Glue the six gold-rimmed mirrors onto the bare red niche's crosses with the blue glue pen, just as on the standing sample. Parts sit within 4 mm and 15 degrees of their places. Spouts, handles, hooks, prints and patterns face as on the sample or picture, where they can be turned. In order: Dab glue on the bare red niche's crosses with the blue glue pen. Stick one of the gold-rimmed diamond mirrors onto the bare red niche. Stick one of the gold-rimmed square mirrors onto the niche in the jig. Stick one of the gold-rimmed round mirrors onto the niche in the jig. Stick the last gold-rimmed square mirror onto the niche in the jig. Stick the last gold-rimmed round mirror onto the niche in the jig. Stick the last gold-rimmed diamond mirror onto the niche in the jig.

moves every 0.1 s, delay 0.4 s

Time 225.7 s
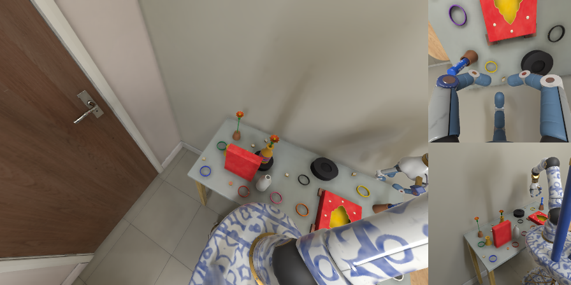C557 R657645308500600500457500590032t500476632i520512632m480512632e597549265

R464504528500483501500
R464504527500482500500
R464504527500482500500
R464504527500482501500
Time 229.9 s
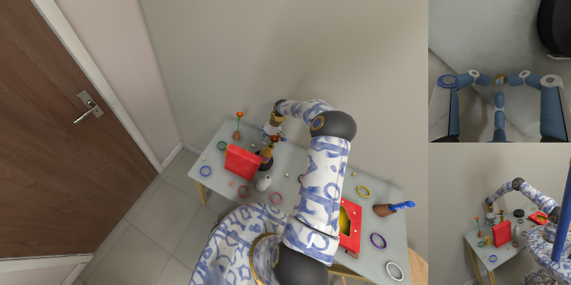C557 R575691380499600499400499508032t500476632i520512632m480512632e575581314

hold
Rt500501501i501500501m499501501
hold
Rt500503501i498499501m502499501
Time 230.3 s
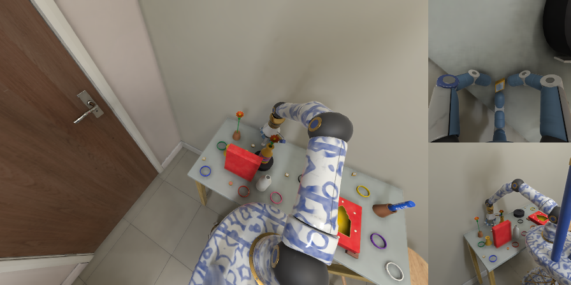C557 R575693380499600499400499508031t500476632i520512632m480511632e575583314

Rt500505500i496498500m504498500
R500500500t500505500
Rt500504500i496497500m504497500
R500501500t500503500i496498500m504498500
Rt500503500i496498500m504498500
Rt500503500i496498500m504498500
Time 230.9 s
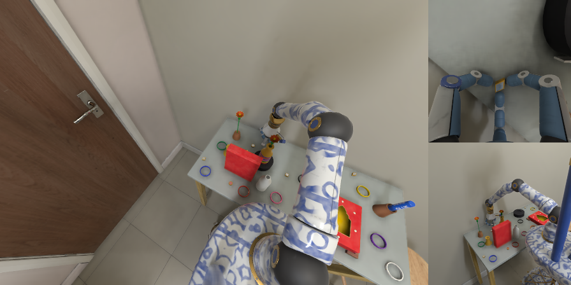C557 R575693380499600499400499508024t500481633i518510633m482510632e575583314

Rt500499500i499500500m501500500
Rt500501499i497498498m503498498
Rt500501498i497498497
R500500500t500503499i496498498m503498498
R500493500
